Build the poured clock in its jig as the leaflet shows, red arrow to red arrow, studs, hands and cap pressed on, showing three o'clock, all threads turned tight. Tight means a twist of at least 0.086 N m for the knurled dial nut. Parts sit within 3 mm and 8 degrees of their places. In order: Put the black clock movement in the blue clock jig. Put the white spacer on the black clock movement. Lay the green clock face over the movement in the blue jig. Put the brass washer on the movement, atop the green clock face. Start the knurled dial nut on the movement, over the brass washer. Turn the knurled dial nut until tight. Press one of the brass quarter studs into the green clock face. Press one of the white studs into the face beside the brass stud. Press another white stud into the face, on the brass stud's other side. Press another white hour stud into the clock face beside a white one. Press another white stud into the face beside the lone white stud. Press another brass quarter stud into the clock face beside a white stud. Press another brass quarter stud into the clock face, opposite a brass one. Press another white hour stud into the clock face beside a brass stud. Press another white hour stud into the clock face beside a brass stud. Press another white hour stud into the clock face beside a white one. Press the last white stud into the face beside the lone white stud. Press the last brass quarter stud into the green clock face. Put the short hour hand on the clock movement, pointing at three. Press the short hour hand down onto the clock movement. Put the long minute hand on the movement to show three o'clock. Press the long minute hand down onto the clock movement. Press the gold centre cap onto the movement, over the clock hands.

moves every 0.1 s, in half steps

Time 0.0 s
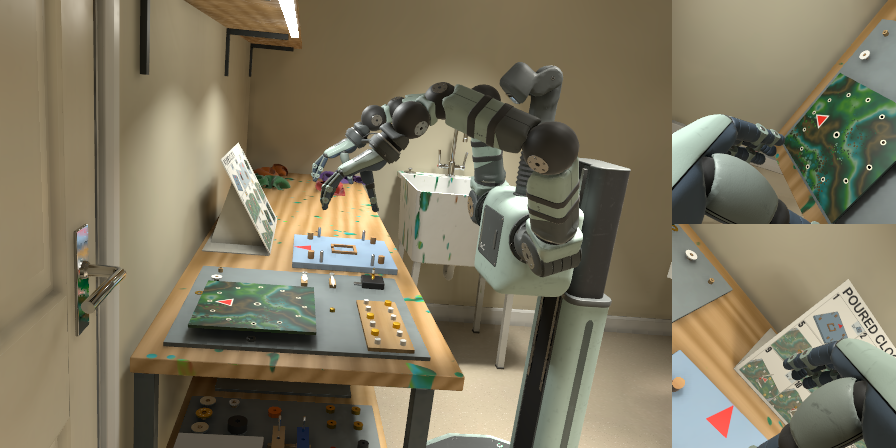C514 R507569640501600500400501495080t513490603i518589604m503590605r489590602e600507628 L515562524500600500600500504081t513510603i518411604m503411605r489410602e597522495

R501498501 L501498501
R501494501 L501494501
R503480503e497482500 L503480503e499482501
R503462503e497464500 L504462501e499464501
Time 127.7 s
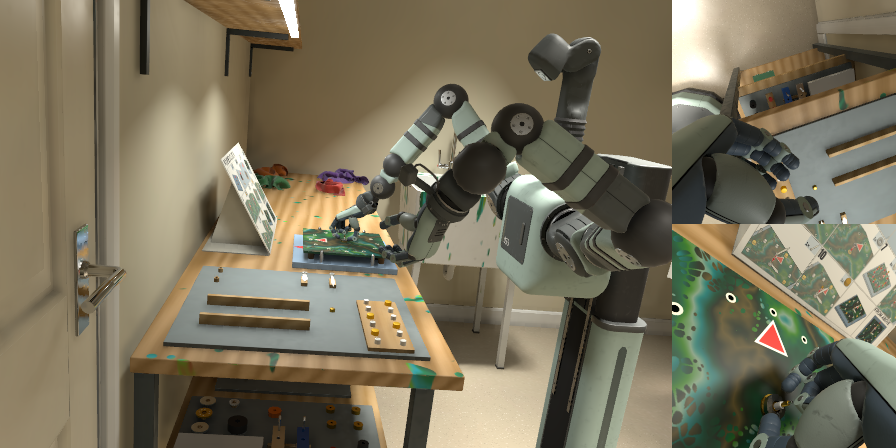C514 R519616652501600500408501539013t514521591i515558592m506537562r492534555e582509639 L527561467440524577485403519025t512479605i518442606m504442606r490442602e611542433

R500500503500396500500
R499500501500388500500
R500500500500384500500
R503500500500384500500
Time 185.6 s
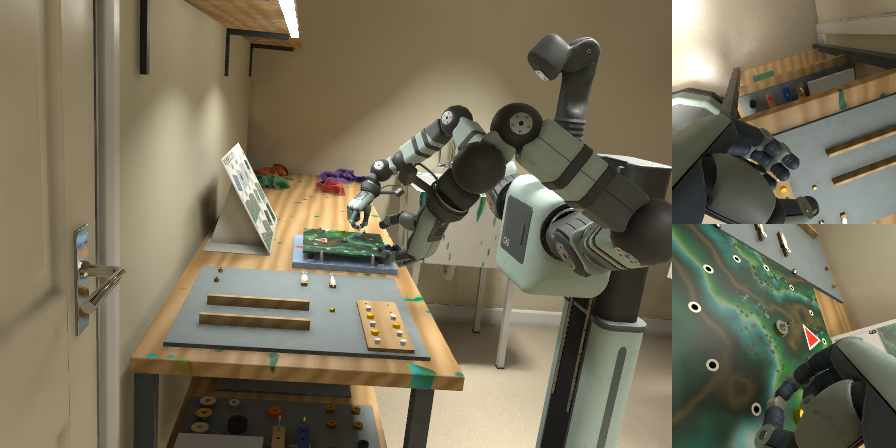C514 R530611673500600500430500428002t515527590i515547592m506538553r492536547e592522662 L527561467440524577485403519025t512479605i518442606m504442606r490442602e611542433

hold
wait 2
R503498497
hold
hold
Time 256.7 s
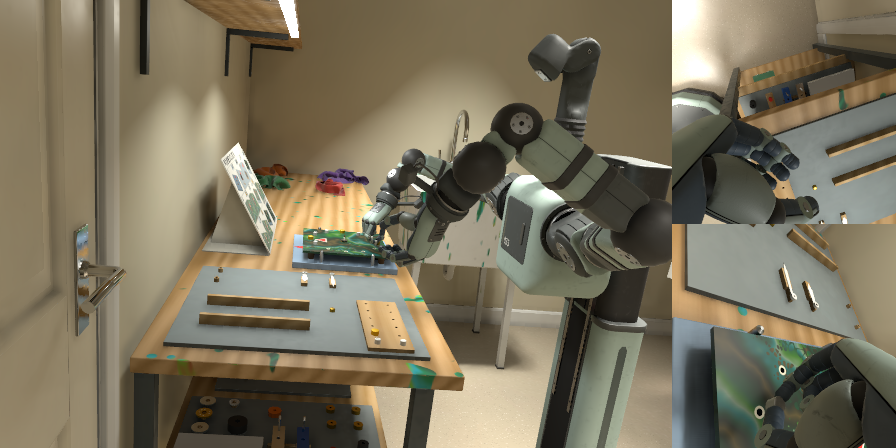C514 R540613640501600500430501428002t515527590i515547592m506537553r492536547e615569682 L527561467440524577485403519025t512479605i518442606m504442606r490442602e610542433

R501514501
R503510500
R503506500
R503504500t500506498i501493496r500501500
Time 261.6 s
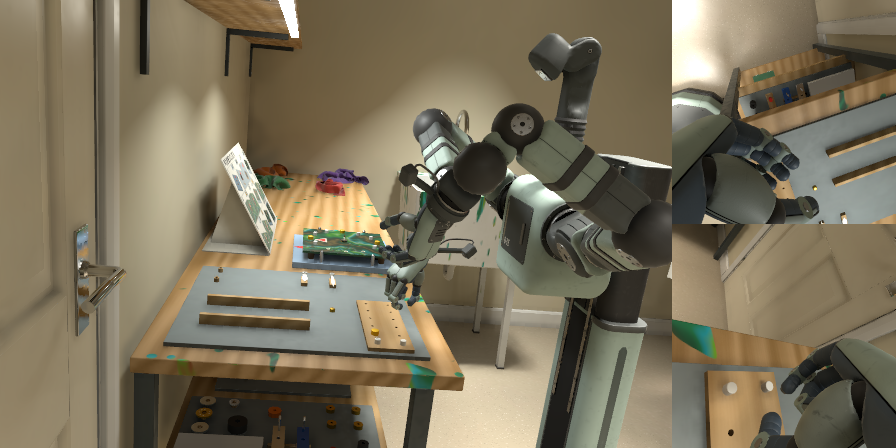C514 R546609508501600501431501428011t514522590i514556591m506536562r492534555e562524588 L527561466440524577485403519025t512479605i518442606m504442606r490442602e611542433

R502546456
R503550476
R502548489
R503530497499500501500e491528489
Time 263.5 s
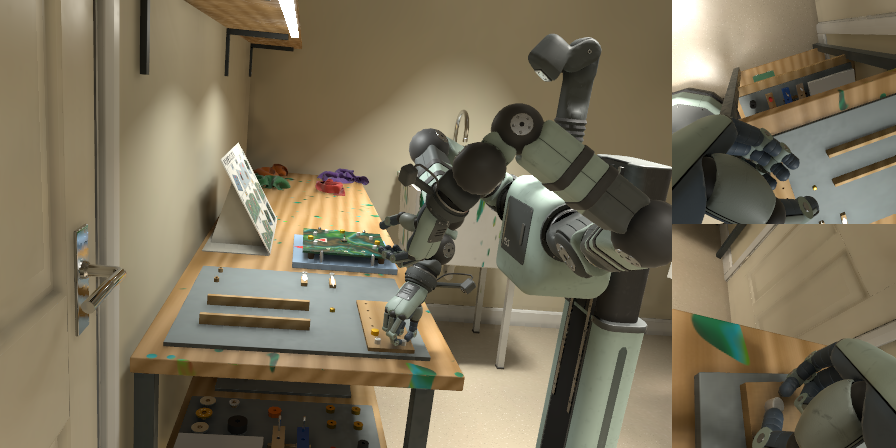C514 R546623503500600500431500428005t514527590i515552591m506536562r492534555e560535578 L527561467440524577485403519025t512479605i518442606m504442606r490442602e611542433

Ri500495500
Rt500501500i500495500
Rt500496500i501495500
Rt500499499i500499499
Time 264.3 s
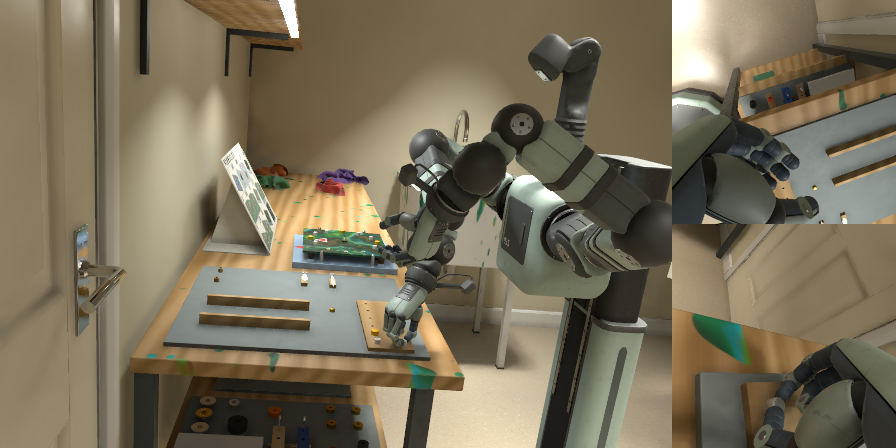C514 R546623503500600500431500428002t515527590i516547591m506536559r492534553e560535578 L527561467440524577485403519025t512479605i518442606m504442606r490442602e611542433

R501488501m500500497r500500498
R503474503r500500498
R503452503m500500497r500500498
R500434508i501493497r500500498
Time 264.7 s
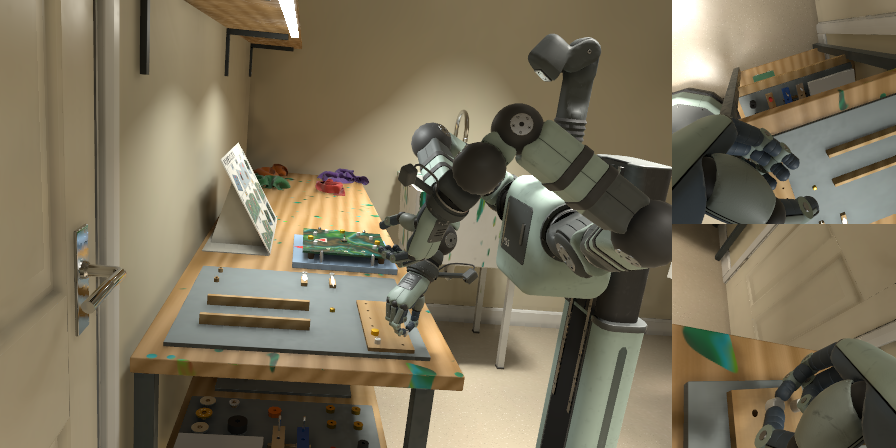C514 R546616503500600500431500428002t514527590i516547591m506536556r492534551e561532579 L527561467440524577485403519025t512479605i518442606m504442606r490442602e611542433

R492430536
R483438566t501506498m500500498r500500498
R475460590
R471482603e484490601
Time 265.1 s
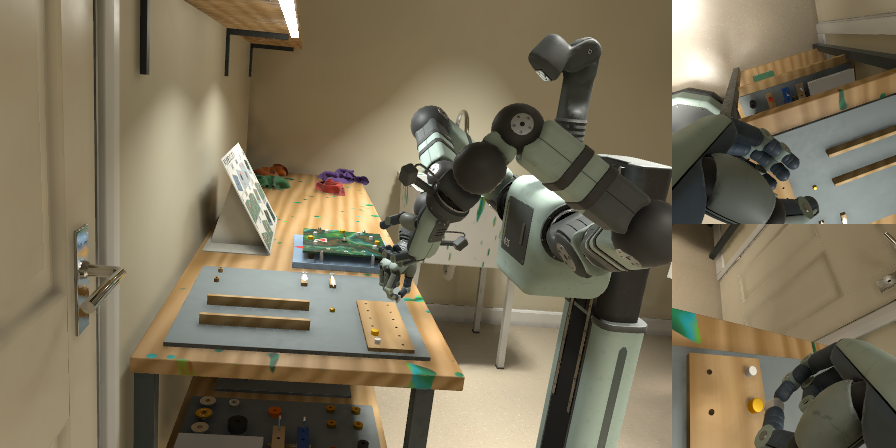C514 R541605518500600500431499428002t514527590i516547592m506536554r492534549e561523594 L527561467440524577485403519025t512479605i518442606m504442606r490442602e611542433

R470494608m500501499r500501499
R470500608
R470500605
R470498608
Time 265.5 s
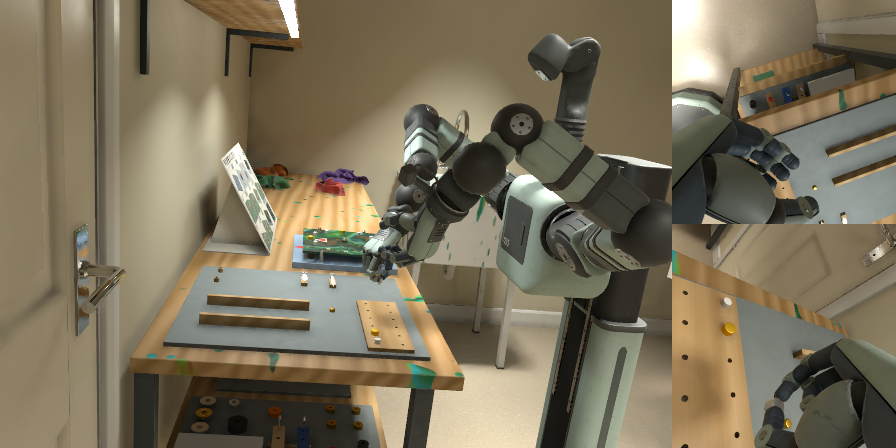C514 R534605542500600500431500428002t515527590i516547592m506537553r492535548e560523618 L527561467440524577485403519025t512479605i518442606m504442606r490442602e611542433

R470498608r499501499e515518605
R470500608e521524602
R470500608e529526596
R470498608
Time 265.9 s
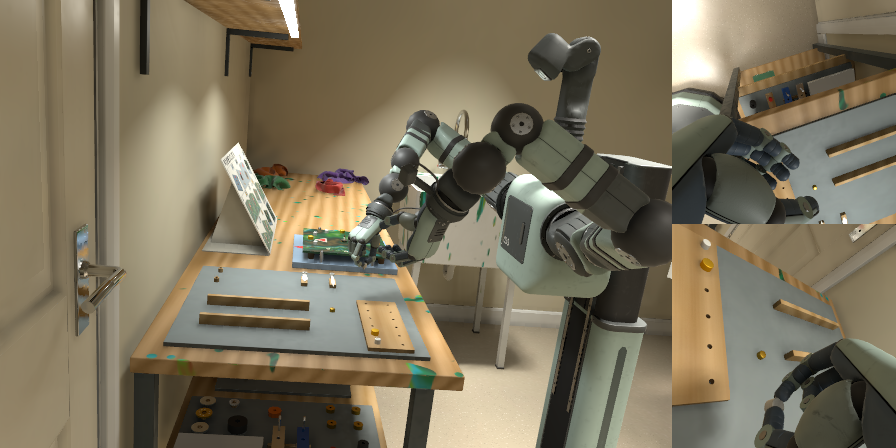C514 R527605565500600500431500428002t515527590i516547592m506537553r491536547e565527641 L527561467440524577485403519025t512479605i518442606m504442606r490442602e611542433

R470498608
R470498608
R470500608
R470500608
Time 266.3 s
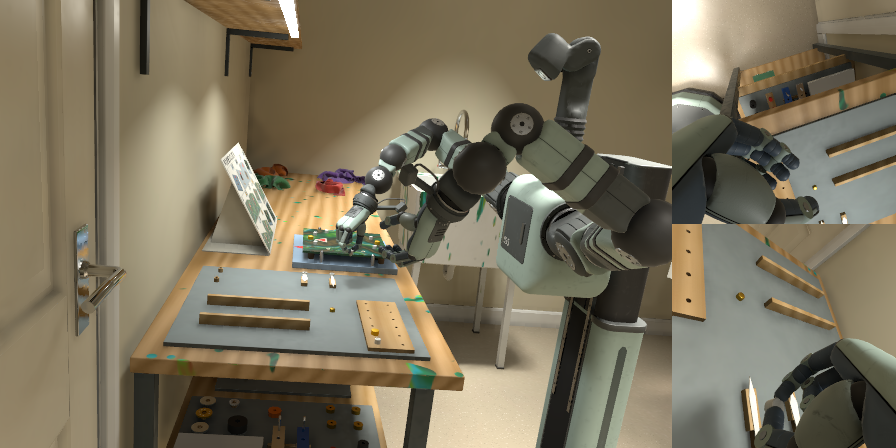C514 R520605589500600499431499428002t515527590i516547592m506537553r491536547e575533658 L527561467440524577485403519025t512479605i518442606m504442606r490442602e611542433

R470498608e539532549
R471498606
R471500606
R470500605
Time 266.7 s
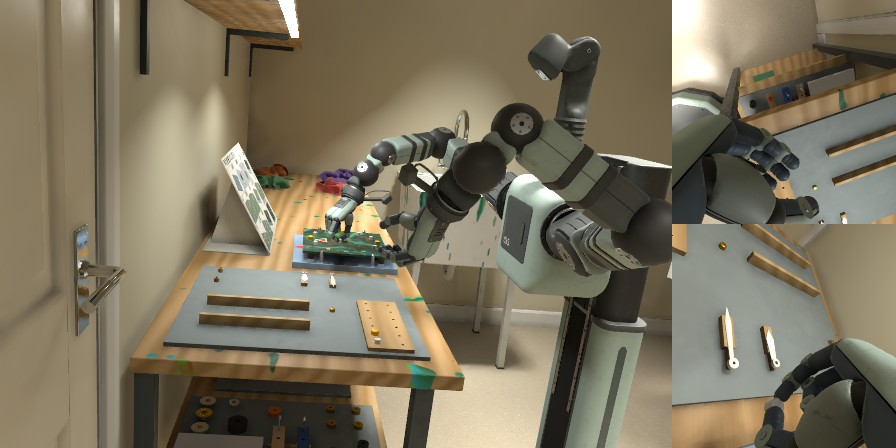C514 R514605609500600499431499428002t515527590i516547592m506537553r491536547e584539668 L527561467440524577485403519025t512479605i518442606m504442606r490442602e611542433

R472506596
R477514585
R483522563
R489528539
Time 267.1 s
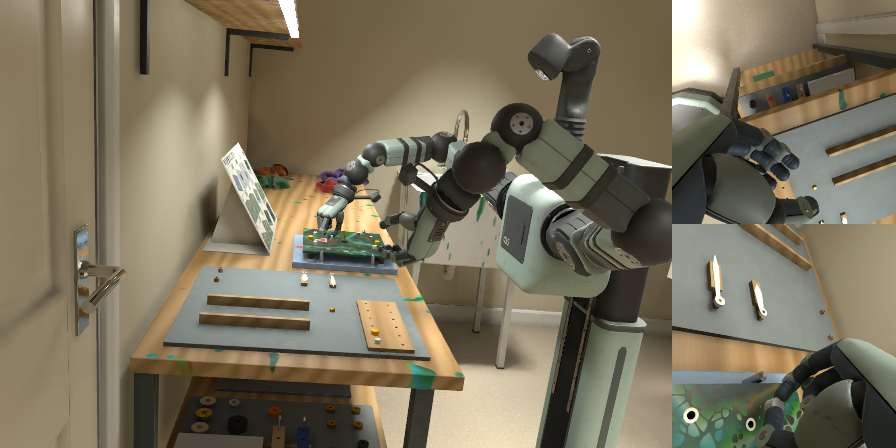C514 R508609628500600499431500428002t515527590i516547592m506537553r491536547e587542670 L527561467440524577485403519025t512479605i518442606m504442606r490442602e611542433

R495520517
hold
R503498500
hold
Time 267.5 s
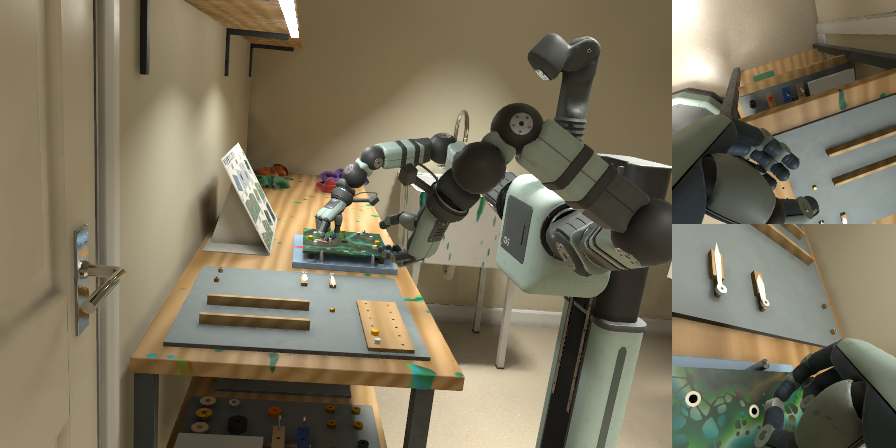C514 R507611630500600500431500428002t515527590i516547592m506537553r491536547e586543671 L527561467440524577485403519025t512479605i518442606m504442606r490442602e611542433

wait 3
R501500499
hold
hold
R503498500
hold
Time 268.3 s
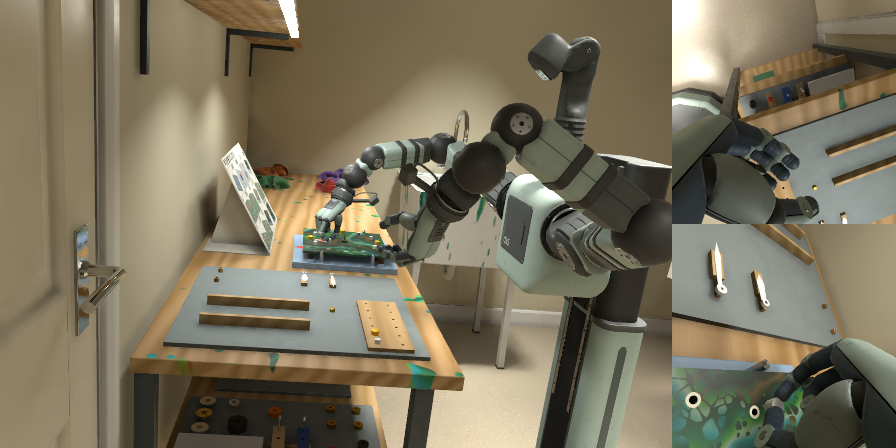C514 R507611629500600500431500428002t515527590i516547592m506537553r491536547e586543670 L527561467440524577485403519025t512479605i518442606m504442606r490442602e611542433

R503502500
R503508500499500504500
R503512500497500506500
R504514501
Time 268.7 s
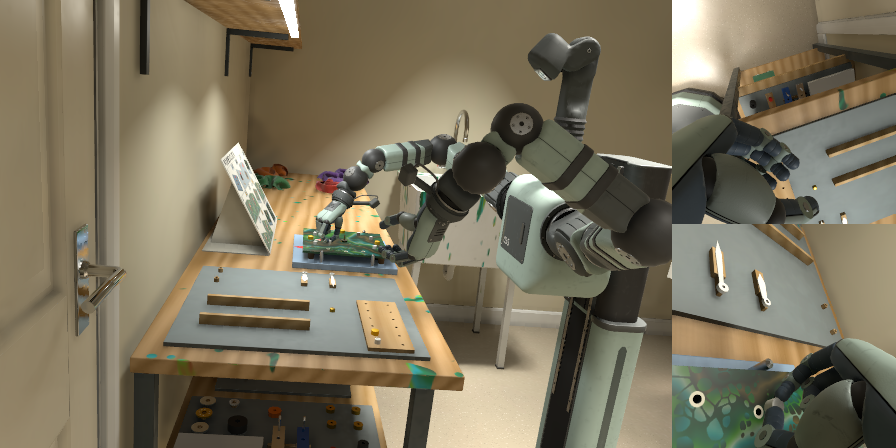C514 R507612629498600499431498428002t515527590i516547592m506537553r491536547e587545671 L527561467440524577485403519025t512479605i518442606m504442606r490442602e611542433

R503512500
R501508499
R500504500
R501502501
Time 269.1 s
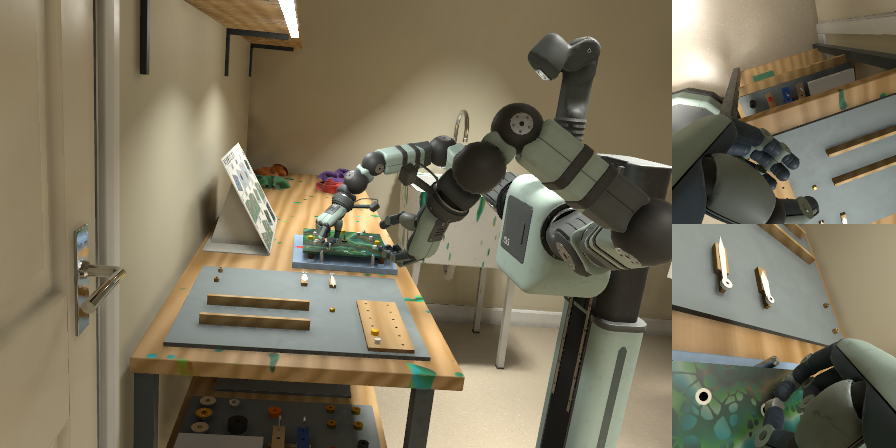C514 R507614629497600499431497428002t515527590i516547592m506537553r491536547e587545671 L527561467440524577485403519025t512479605i518442606m504442606r490442602e611542433

hold
hold
R503502500t502511495i502488492m500500501r501500501
R503504500t503519490i504482486
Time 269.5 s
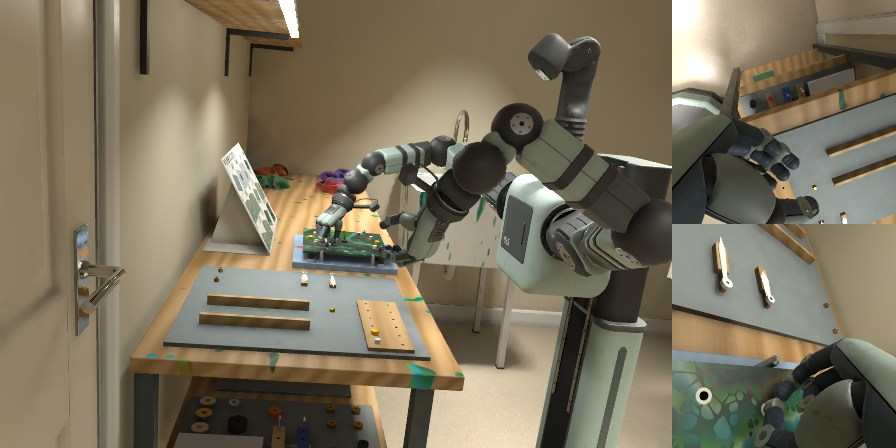C514 R507614629497600499431497428002t515527590i516547592m506537553r491536547e587545671 L527561467440524577485403519025t512479605i518442606m504442606r490442602e611542433

R504508501t503522487i504480483
R504512501t503523486i505479482m500500499
R504516501r500500499
R504520501
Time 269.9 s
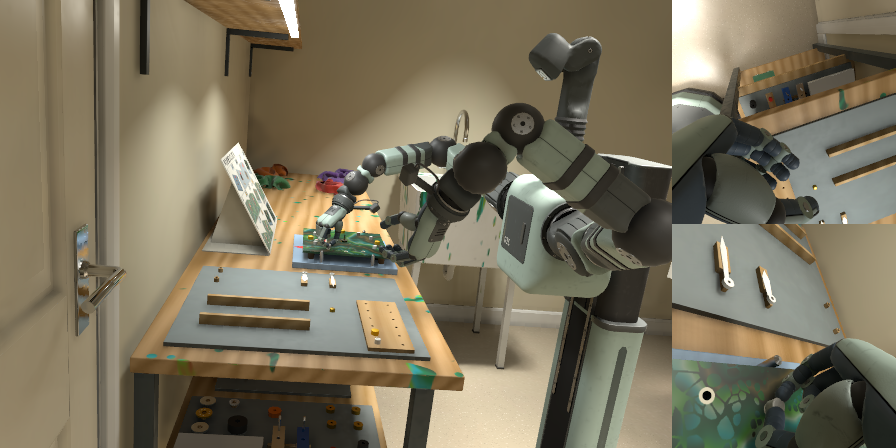C514 R508615629497600499431497428002t514527590i516547592m506537553r492536548e587546672 L527561467440524577485403519025t512479605i518442606m504442606r490442602e611542433

hold
hold
R503504503
R501500501
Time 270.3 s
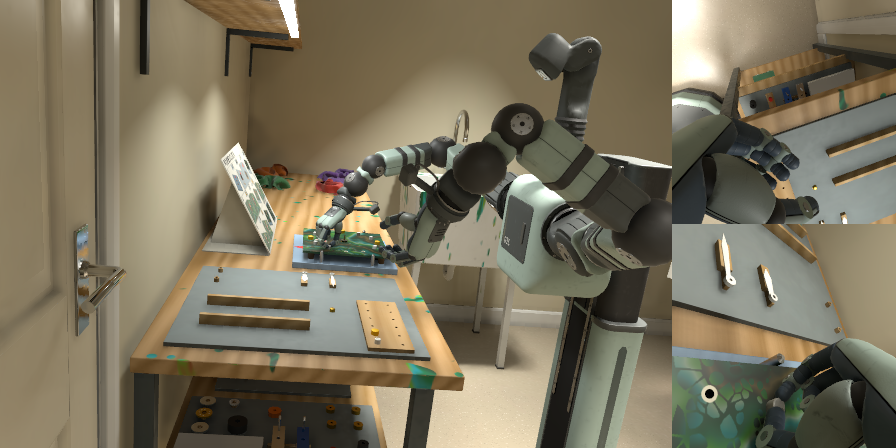C514 R508616629497600499431497428002t514528590i516547592m506537553r492536547e586546671 L527561467440524577485403519025t512479605i518442606m504442606r490442602e611542433

R501498501
hold
Rt504521487i505480483m500501500
Rt503518490i504482486
Rt503512494i503487491
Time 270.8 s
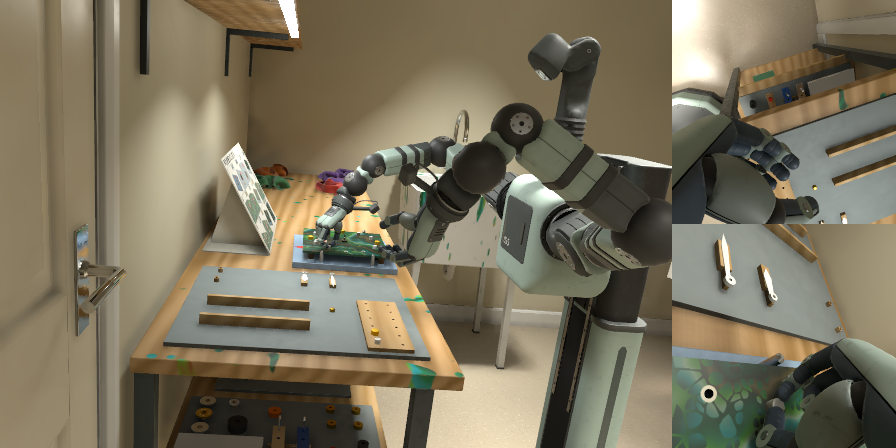C514 R508616629497600499431497428002t514528590i516547592m506538553r492536547e586546671 L527561467440524577485403519025t512479605i518442606m504442606r490442602e611542433

Rt501504498i501495497m500499500
R503498500t500499500i500501500m500499500
R503496500
R501490499t500499500i500501500
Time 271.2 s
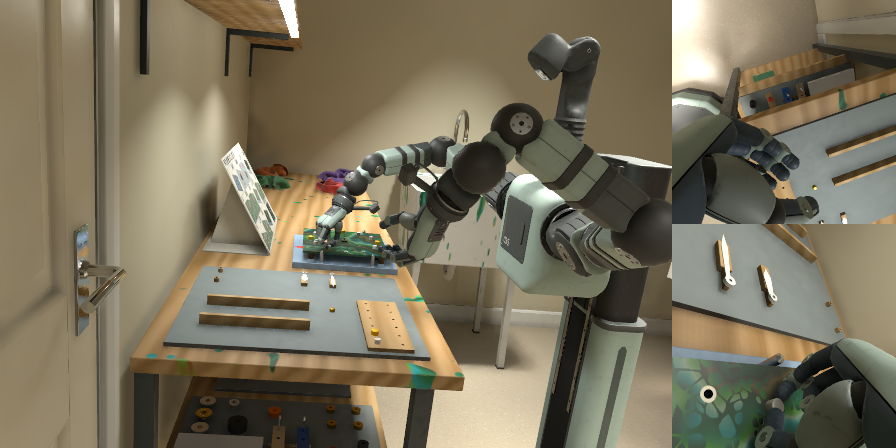C514 R508615629497600499431497428003t514526590i515548592m506537553r492536547e587546671 L527561467440524577485403519025t512479605i518442606m504442606r490442602e611542433

R504472493t500499500i500501500
R506456481i500502500m500500501r500499501e504488498
R512454451t500496500i499506499m500500505r500499504e495486493
R517460421t500495500i499508499m500499507r500499505
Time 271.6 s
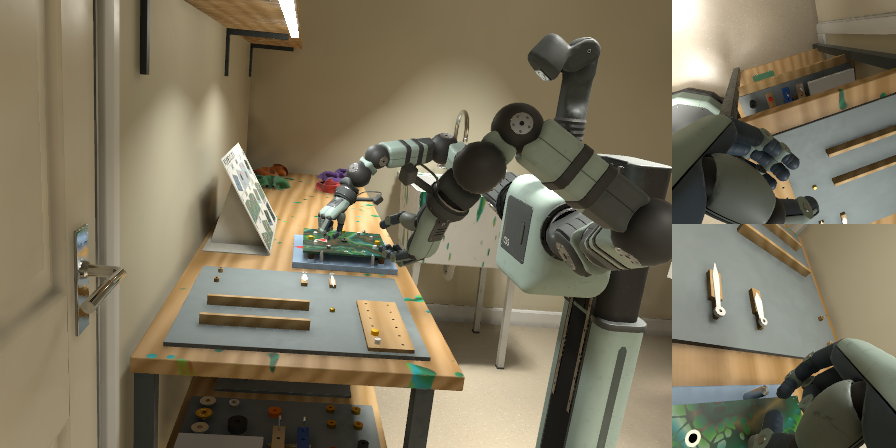C514 R509607622497600499431497428007t514524590i515552592m506537556r492535549e587543671 L527561467440524577485403519025t512479605i518442606m504442606r490442602e611542433

R518474406t500497500m500499506r500499505
R521490400m500500505r500499504
R522498398i500501500r500499503
R522498398499500499500r500500502
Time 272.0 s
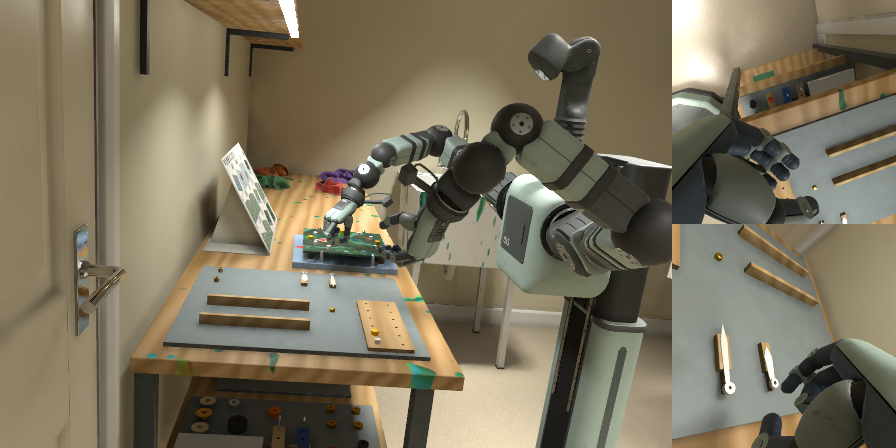C514 R513605600497600499431498428012t514522590i514557591m506537562r492534554e581538665 L527561467440524577485403519025t512479605i518442606m504442606r490442602e611542433

R523500400
R522500401500500500500r500500501e452480446
R521500400e450482439
R522498398e453480430
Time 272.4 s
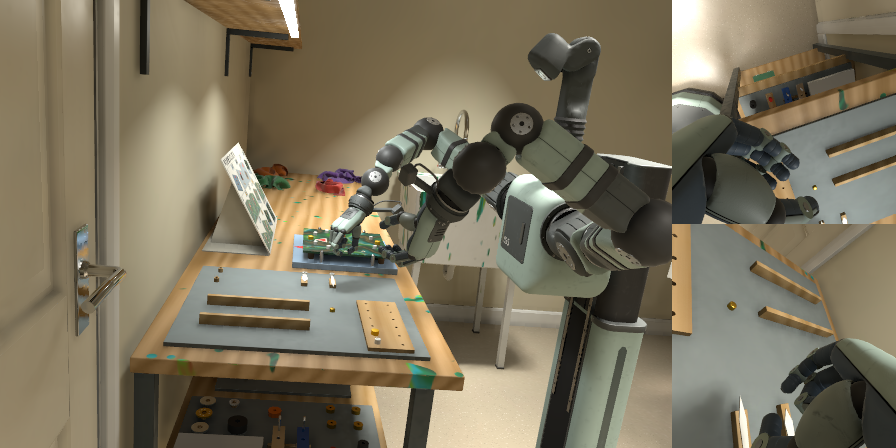C514 R518605577498600499431498428012t514522590i515557591m506537562r492534555e571532653 L527561467440524577485403519025t512479605i518442606m504442606r490442602e611542433

R523498400e457478423
R523498400500500500500e459480417
R522498401e462484411
R521500400499500499500e466488410
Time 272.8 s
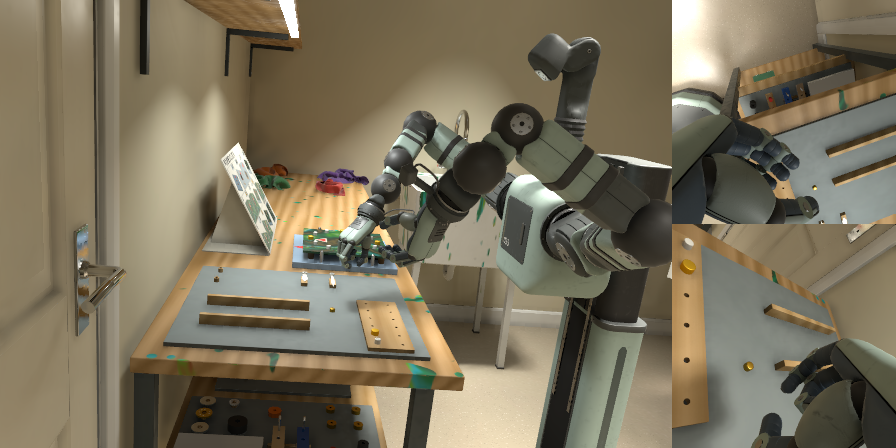C514 R522605555499600500431499428012t514522590i515557591m506537562r492534555e562528635 L527561467440524577485403519025t512479605i518442606m504442606r490442602e611542433

R521498400499500499500e471492407
R522498401e480494403
R524500403500500500500e485498403
R522498401e491502403
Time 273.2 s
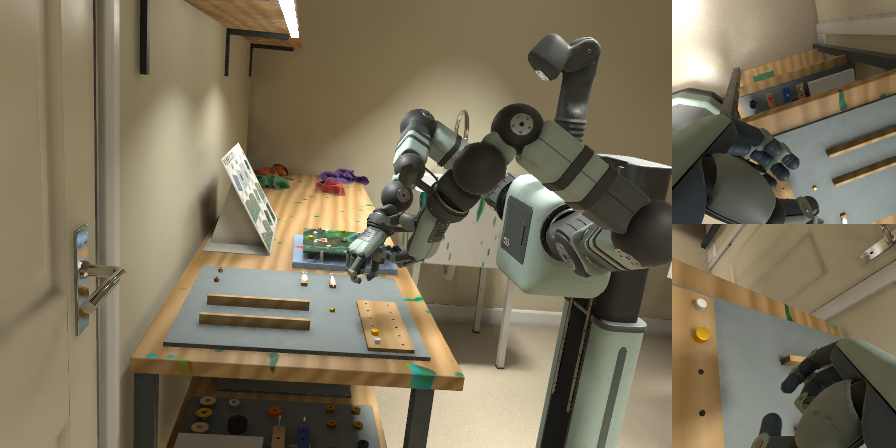C514 R527605532500600500431500428012t514522590i515557591m506537562r492534555e557526614 L527561467440524577485403519025t512479605i518442606m504442606r490442602e611542433

R522498401e498504401
R522502401500500500500e502510402
R521512408
R519524420
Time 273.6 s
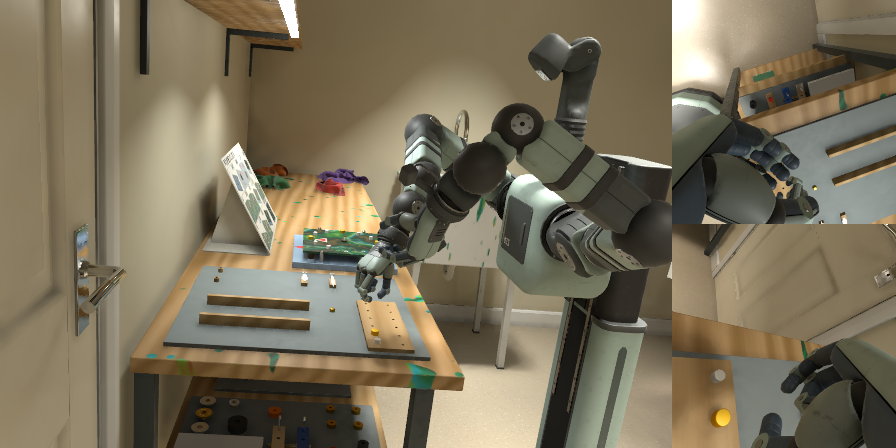C514 R531607511500600500431500428012t514522590i515557591m506537562r492534555e558528593 L527561466440524577485403519025t512479605i518442606m504442606r490442602e611542433

R514536440
R510546463
R505550480
R504546490
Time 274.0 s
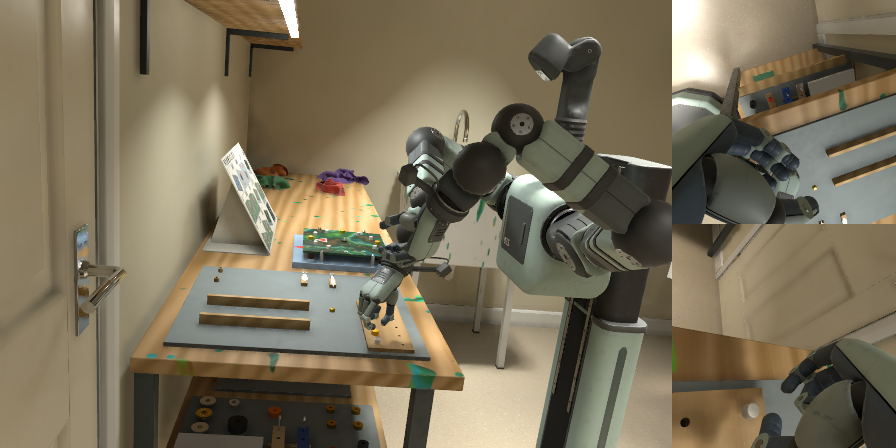C514 R533617503500600500431500428012t514522590i515557591m506537562r492534555e558534582 L527561467440524577485403519025t512479605i518442606m504442606r490442602e611542433

R503528497
hold
hold
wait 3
R502498504
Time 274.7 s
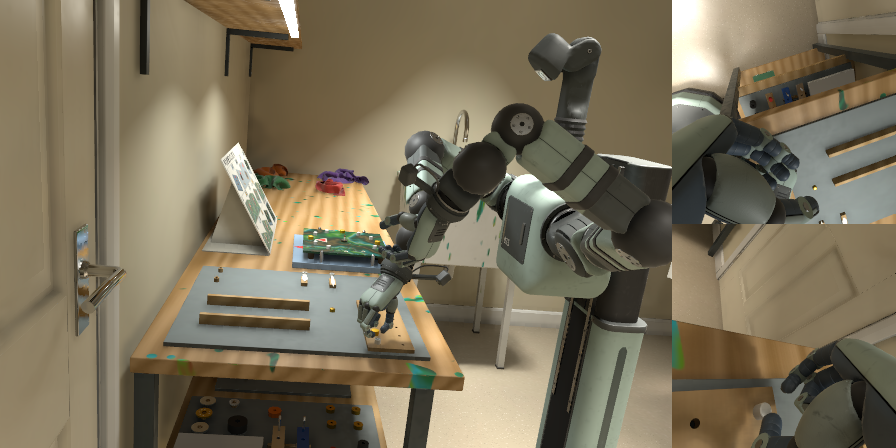C514 R533620502500600500431500428012t514522590i515557591m506537562r492534555e558537580 L527561467440524577485403519025t512479605i518442606m504442606r490442602e611542433

hold
hold
hold
R503506503
R504514504t501501500i500499500
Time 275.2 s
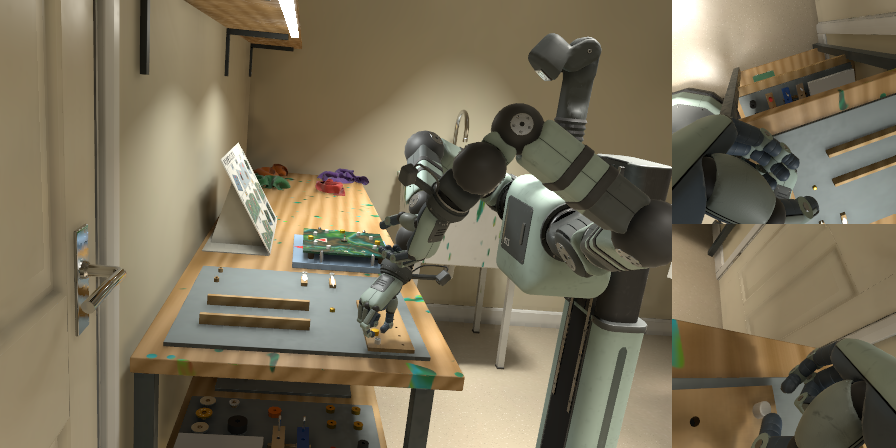C514 R533620503500600500431500428012t514522590i515557591m506537562r492534555e557537581 L527561467440524577485403519025t512479605i518442606m504442606r490442602e611542433

R503518503t501505500i500495500
R501514501
R501506501i500495500
Ri501495500
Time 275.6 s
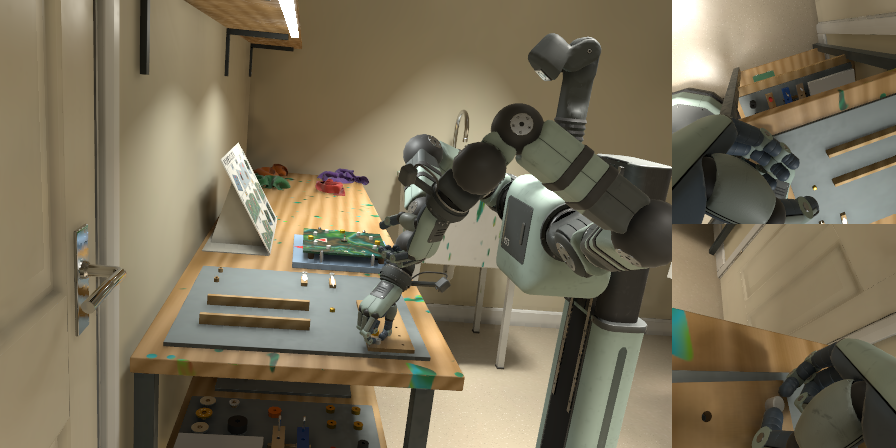C514 R533623503500600500431500428005t515527590i515552592m506537562r492534555e557539580 L527561467440524577485403519025t512479605i518442606m504442606r490442602e611542433

Rt500501500i501495500
Rt500501500i501495500
Rt500498500i500499500
R503500503t500501498i500498498m500500499r500500499
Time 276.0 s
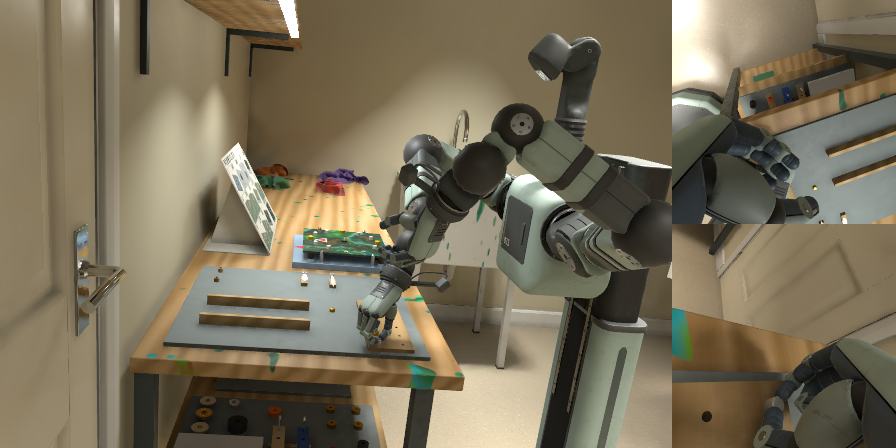C514 R533623503500600500431500428003t515527591i516548592m506537562r492534555e557539580 L527561467440524577485403519025t512479605i518442606m504442606r490442602e611542433

Rt500504497i500496497m500500497r500500497
Rt501506497i501496497
R501496501t501506498i501494498m500500497
R501488501m500500497r500500498
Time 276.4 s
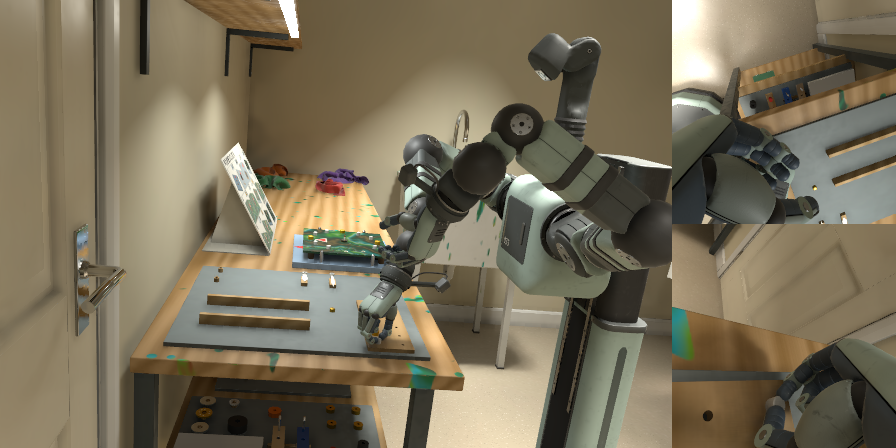C514 R533623503500600500431500428002t515528589i516548591m506537559r492534553e557539580 L527561467440524577485403519025t512479605i518442606m504442606r490442602e611542433

R503474503r500500498
R503454503t500507498i501493497m500500497r500500498
R502438507r500500498e508470515
R502432534e503462541
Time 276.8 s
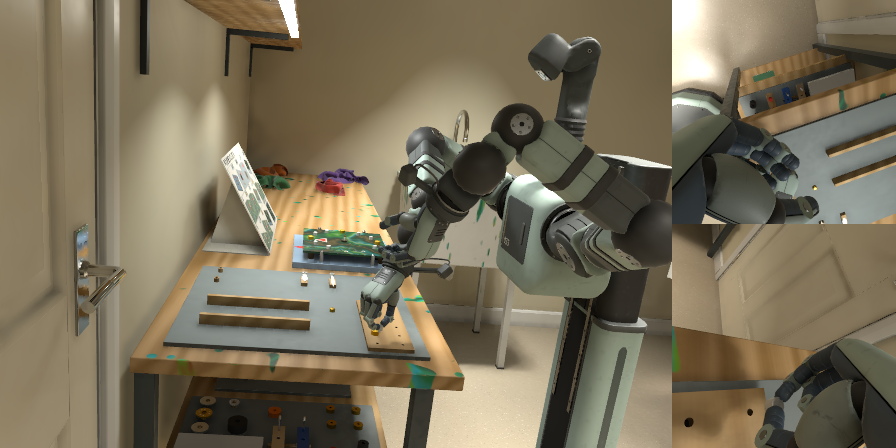C514 R533614503500600500431500428001t514528590i515547592m506537555r492534550e558533582 L527561467440524577485403519025t512479605i518442606m504442606r490442602e611542433

R500436565m500500498r500500498e500456565
R500456589e497464584
R501480603e495478595
R501494609m500501499r500501499e496488599
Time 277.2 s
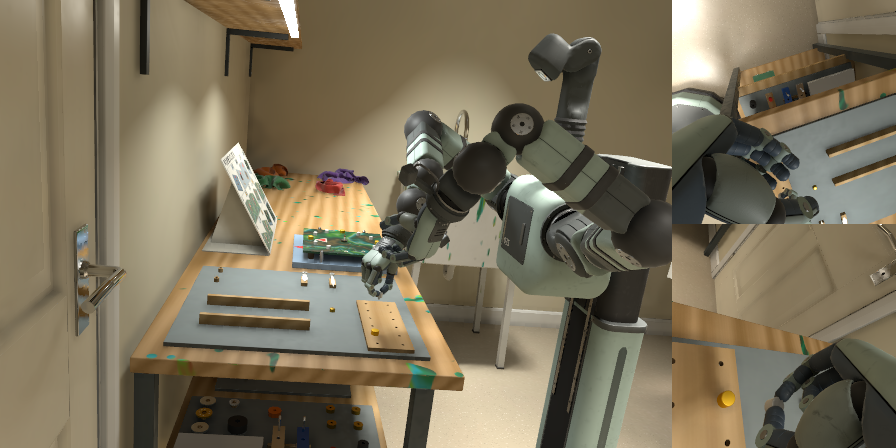C514 R533605521499600500431499428001t514528590i515547592m506537554r492534548e558525601 L527561467440524577485403519025t512479605i518442606m504442606r490442602e611542433

R501498609501500499500e501494600
R501500609
R501500609
R500498610t501506498i501493496r499501499
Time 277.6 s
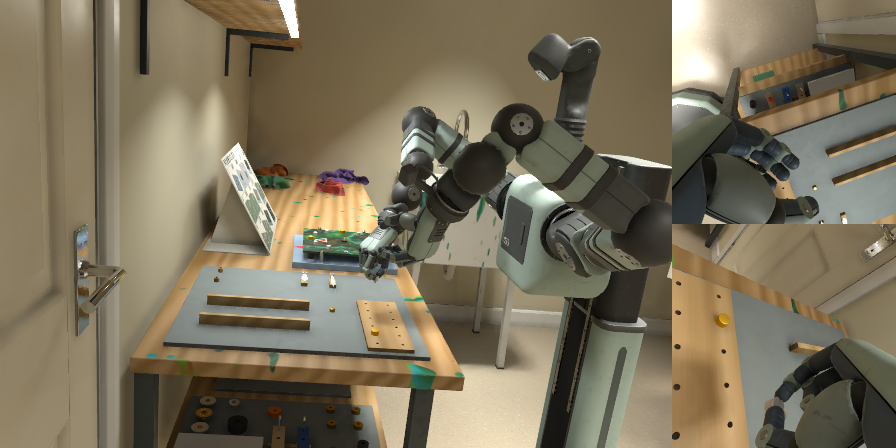C514 R533605545500600500431500428002t514528590i515547592m506538553r492535548e560524624 L527561467440524577485403519025t512479605i518442606m504442606r490442602e611542433

R500498610
R501500609e536522606
R501500609e545530605
R500500610
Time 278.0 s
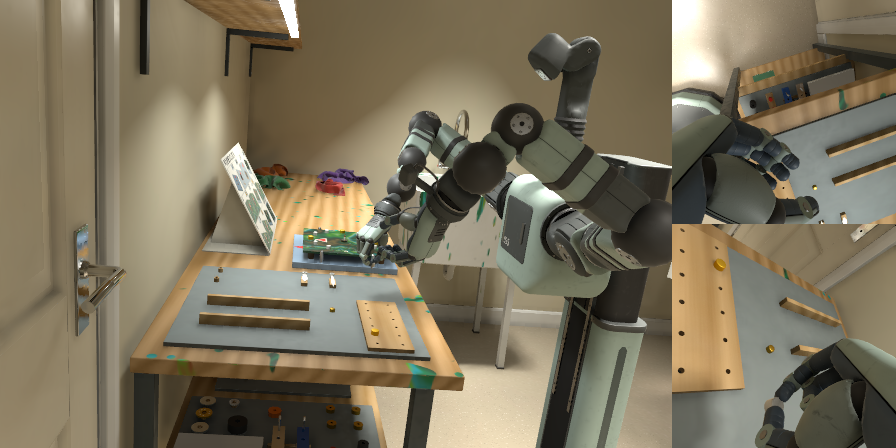C514 R533605569500600500431500428002t514528590i515547592m506538553r491536547e569529648 L527561467440524577485403519025t512479605i518442606m504442606r490442602e611542433

R501498609
R501498609
R501500609
R501500609
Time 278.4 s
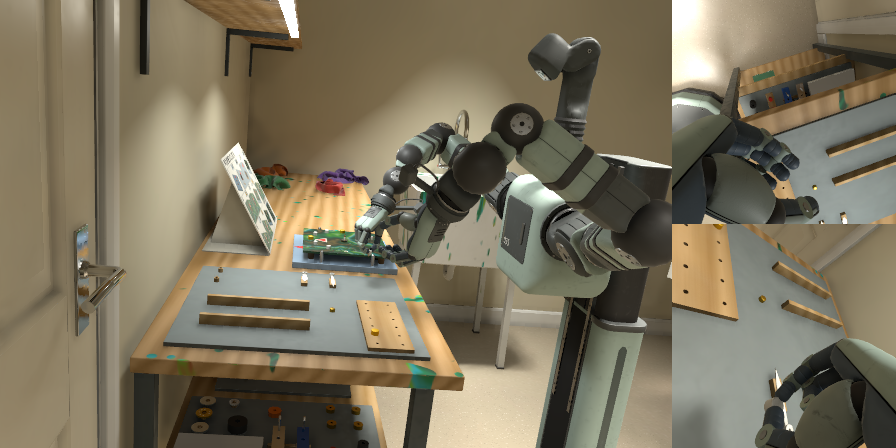C514 R532605592500600500431500428002t514528591i515547592m506538553r491536547e584537667 L527561467440524577485403519025t512479605i518442606m504442606r490442602e611542433

R500500610
R501500609
R501502606
R501506598
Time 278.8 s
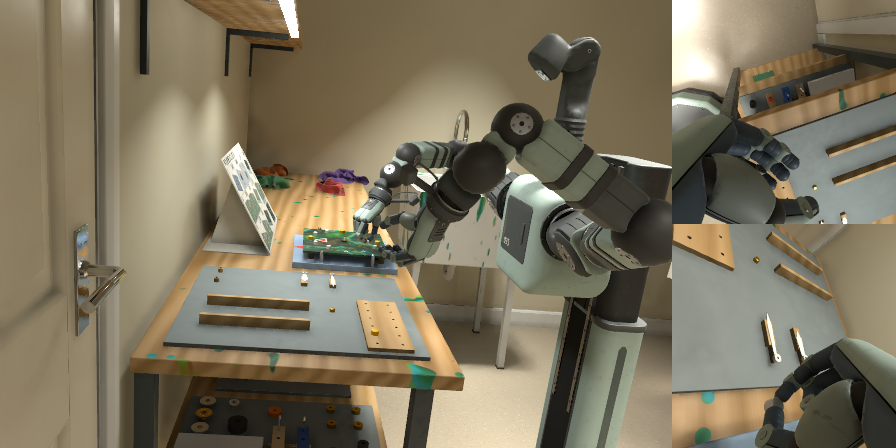C514 R532605616500600500431499428002t514528591i515547592m506538553r491536547e600549678 L527561467440524577485403519025t512479605i518442606m504442606r490442602e611542433

R500514586
R500524562
R500530535
R501520517
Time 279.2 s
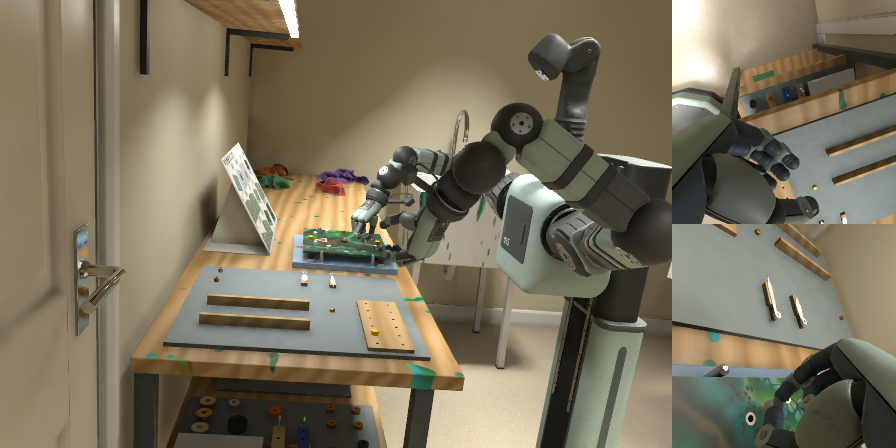C514 R532610630500600500431500428002t514528591i515547592m506538553r491536547e606557681 L527561467440524577485403519025t512479605i518442606m504442606r490442602e611542433

hold
hold
hold
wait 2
R503498497
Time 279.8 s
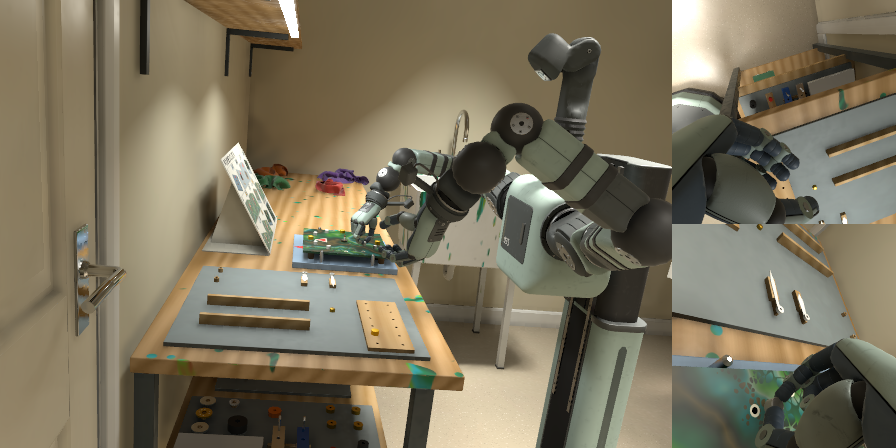C514 R532611631500600500431500428002t514528591i515547592m506538553r491536547e606558681 L527561467440524577485403519025t512479605i518442606m504442606r490442602e611542433

hold
hold
hold
R501506501497500503500
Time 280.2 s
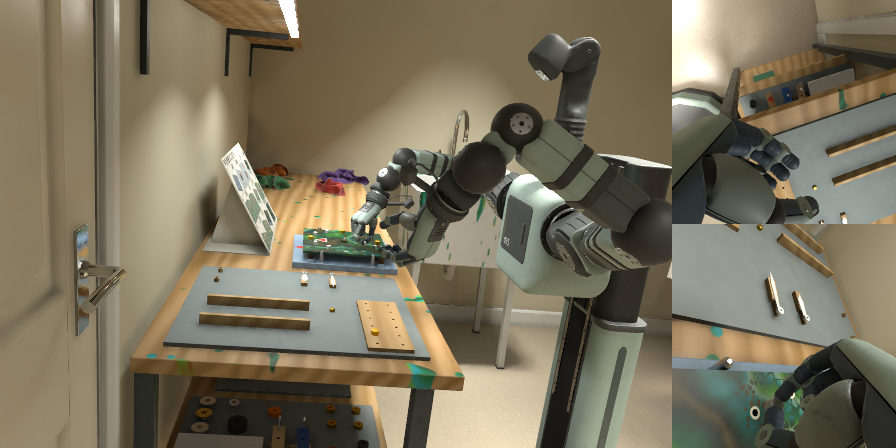C514 R532611630500600500431500428002t514528591i515547592m506538553r491536547e606558681 L527561467440524577485403519025t512479605i518442606m504442606r490442602e611542433

R501510501496500504500
R504512501496500504500
R503512500
R501510501
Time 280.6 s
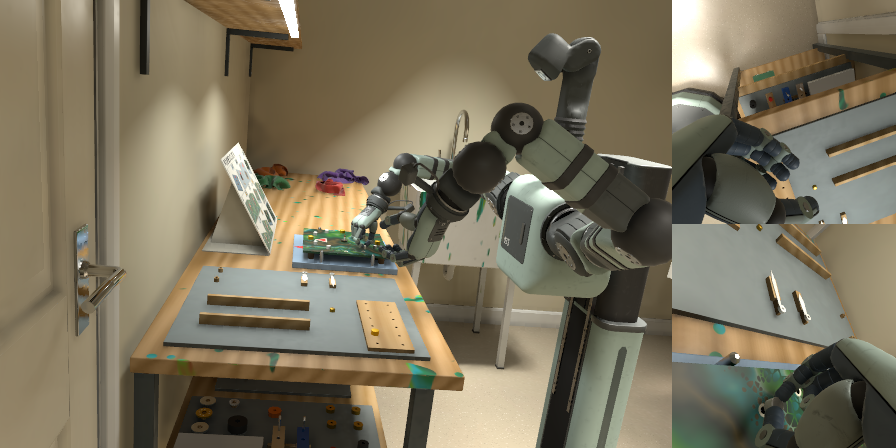C514 R532614630497600498431496428002t514528590i515547592m506538553r491536547e608561681 L527561467440524577485403519025t512479605i518442606m504442606r490442602e611542433

R501508501
hold
hold
hold
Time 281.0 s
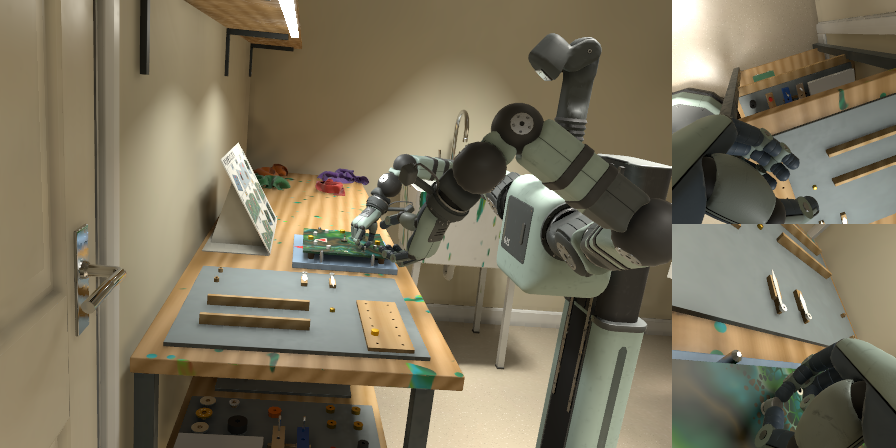C514 R532614631497600498431496428002t514528590i515547592m506538553r491536547e608561681 L527561467440524577485403519025t512479605i518442606m504442606r490442602e611542433

R501504499t503512495i503488492m500500501r500500501
R501506499t503519489i504482486
R501510499t504523486i505480483
R503514500
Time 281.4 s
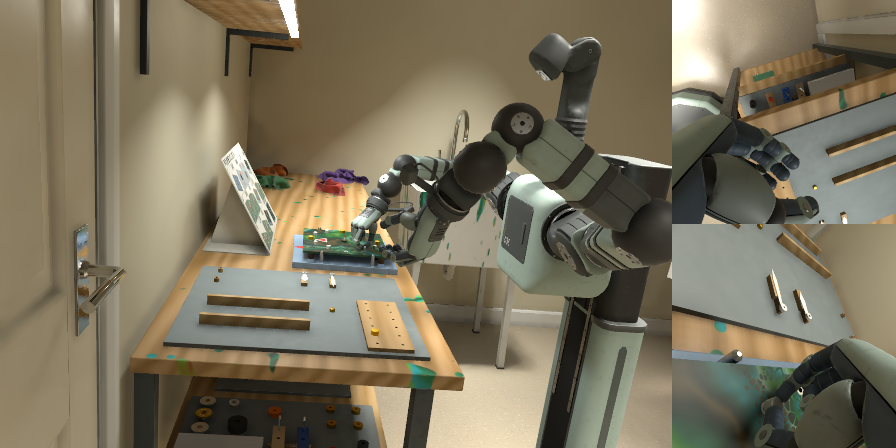C514 R532615631497600498431496428002t515528590i516547592m506538554r491536548e608561681 L527561467440524577485403519025t512479605i518442606m504442606r490442602e610542433

R503518500m500500499r500500499
R503520500i505480482
hold
hold
R503506500
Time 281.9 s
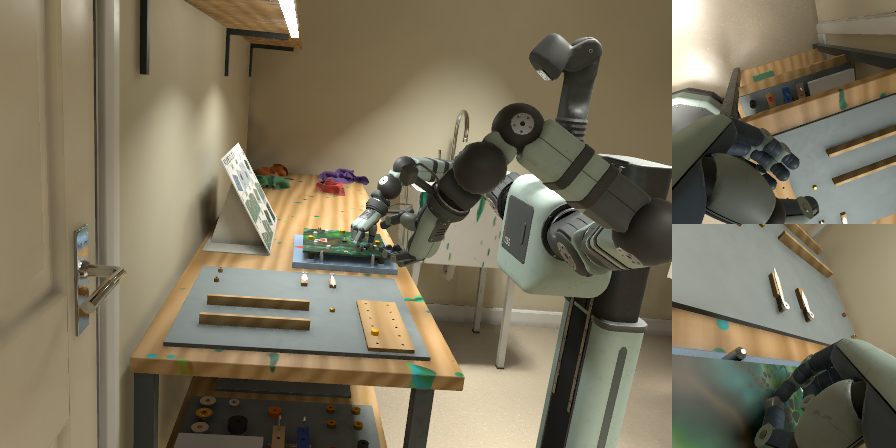C514 R532616630497600498431496428002t515528590i516547592m506538553r491536547e608561681 L527561467440524577485403519025t512479605i518442606m504442606r490442602e610542433

R503502500
R501500499
hold
hold
hold
